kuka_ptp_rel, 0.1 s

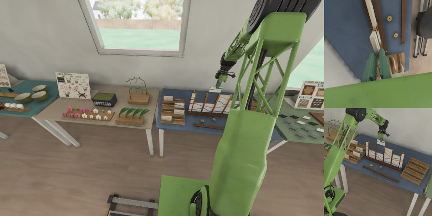R joints 13 37 95 0 49 -103, 863 -179 1058, -1 0 -100, -100 0 1, 10. Torso joints 663. Base. Camera 22 204 1588, 71 8 -70, 11 -99 0

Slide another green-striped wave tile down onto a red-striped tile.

PTP_REL {A1 -0.04, A2 0.06, A3 0.23, A4 -0.02, A5 -0.30, A6 0.05}
GRIP(6.6)
